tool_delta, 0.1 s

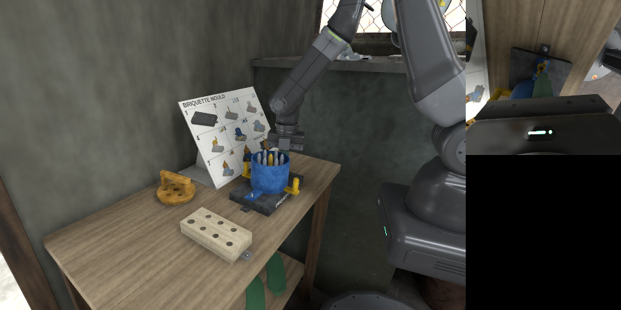R 166 360 714, 1 100 0, 95 -1 -31, 0. Camera 418, 0 41 91, 100 0 0

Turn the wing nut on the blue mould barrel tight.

R513478500501500500500
